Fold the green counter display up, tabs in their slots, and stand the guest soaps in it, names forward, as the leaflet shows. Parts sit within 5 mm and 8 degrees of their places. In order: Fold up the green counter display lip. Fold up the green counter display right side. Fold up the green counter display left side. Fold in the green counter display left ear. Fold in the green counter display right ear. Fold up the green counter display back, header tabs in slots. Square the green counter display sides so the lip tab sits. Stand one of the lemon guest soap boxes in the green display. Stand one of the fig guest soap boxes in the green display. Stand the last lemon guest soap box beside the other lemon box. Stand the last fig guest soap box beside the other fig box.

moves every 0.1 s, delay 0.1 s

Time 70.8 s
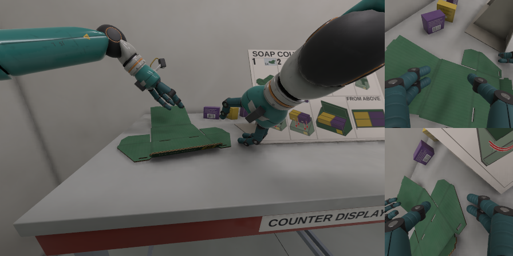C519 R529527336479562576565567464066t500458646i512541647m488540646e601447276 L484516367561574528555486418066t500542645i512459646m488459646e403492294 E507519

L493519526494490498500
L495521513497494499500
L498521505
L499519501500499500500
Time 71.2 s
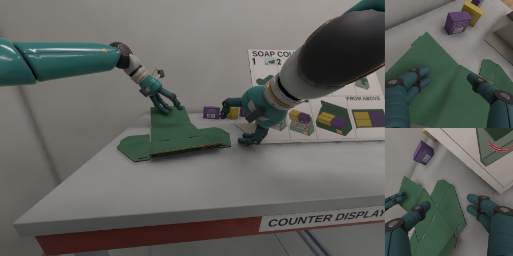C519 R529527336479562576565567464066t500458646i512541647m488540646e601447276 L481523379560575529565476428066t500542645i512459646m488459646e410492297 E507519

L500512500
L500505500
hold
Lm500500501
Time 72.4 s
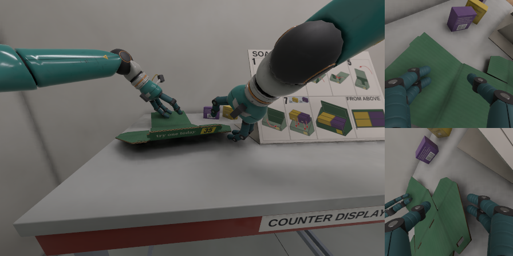C519 R523527343479562575565566463066t500458646i512541647m488540646e595447280 L480526379559575530566476429066t500542645i512459646m488460647e410494297 E507519

R495500506 L501477496501501500500m500499499
L503478490503504501500
R500500500 L508485475506509503500
L513493461509513504500
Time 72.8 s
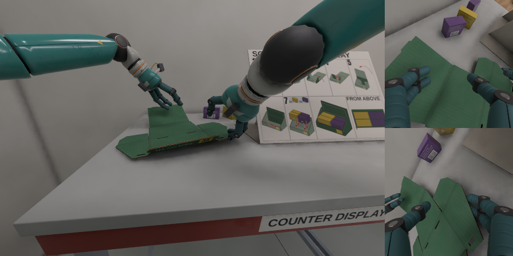C519 R521527345478563575565566464066t500458646i512541647m488541646e592447281 L482516376560574530563480425066t500542645i512459646m488459646e408490297 E507519

L515501455509514504500
L515507454508513503500
L514513455507512503500
L514518458507511503500
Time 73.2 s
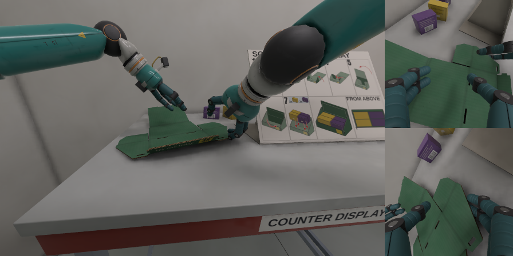C519 R521527345478562575565567464066t500458646i512541647m488541646e593447281 L488517357561574529548494413066t500542645i512459646m488459646e400492292 E507519

L513524461507512503500
L511527467507512503500
L507527477507510503500
L504523487505508502500
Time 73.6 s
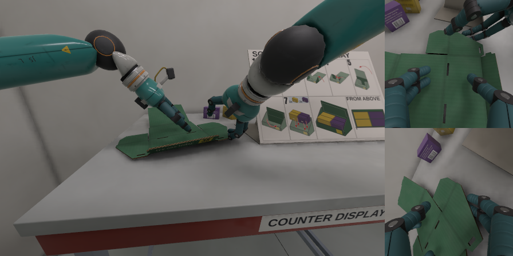C519 R521527345478563575565567464066t500458646i512541647m488541646e593447281 L493528342562574527533506406066t500542645i512459646m488459646e395497287 E507519

L502513495
hold
hold
hold
hold
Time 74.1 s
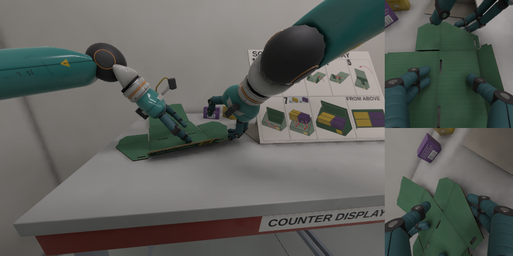C519 R521527345478563575565567464066t500458646i512541647m488541646e593447281 L493532340562574525528509404066t500542645i512459646m488459646e394500285 E507519

Lt500501500
R500499500
Lm500501500
Lm500501501
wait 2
L500501499
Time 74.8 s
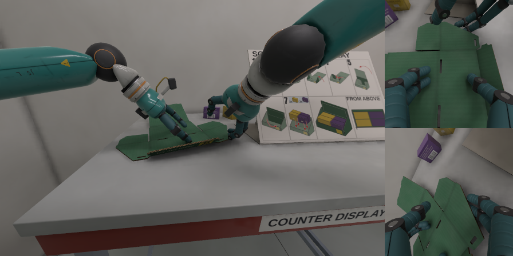C519 R521527345478563575565567464066t500458646i512541647m488541646e593447281 L493532340562574525528509404066t500542645i512459646m488459647e394500285 E507519

L500502499
L500504500
L500506500
L500508500
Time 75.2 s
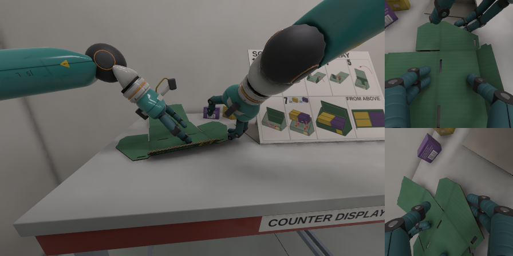C519 R521527345478562575565567464066t500458646i512541647m488542647e593447281 L493533339562574526528510404066t500542645i512459646m488459647e394501285 E507519

L500509500
L500510500500500501500
L500512500t500499501m500501500
Rm500498501 L500515500
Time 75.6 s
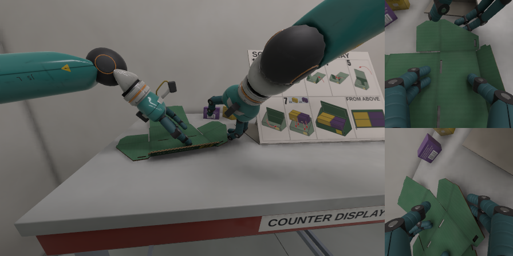C518 R521527345478562575565567464066t500458646i512541647m488542647e593448281 L494534340562574526528510405066t500543645i512459646m488459647e394501285 E507519

L500517500
L499518500
Rm500497500 L499519500m500502500
Rm500497499
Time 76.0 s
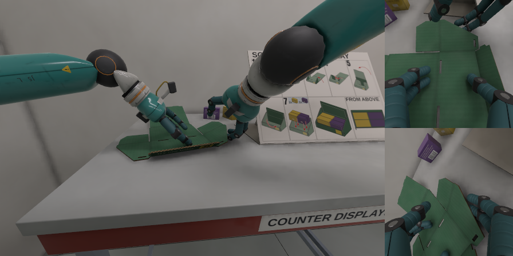C518 R521527345478562575565567464066t500458646i512541647m488542647e593448281 L494534340563573526527510404066t500542645i512459646m488458646e394502285 E507519

hold
hold
L500519501m500503501
Lt500501501
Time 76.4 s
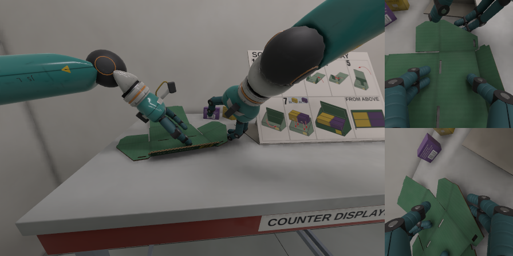C518 R521527345478562575565567464066t500458646i512541647m488541647e593448281 L494534340564573525527510404066t500542645i512459646m488458646e394502284 E507519

L500513501m500504501
L500504501
R500499502e497496500 L499496501
R498498502 L499488501
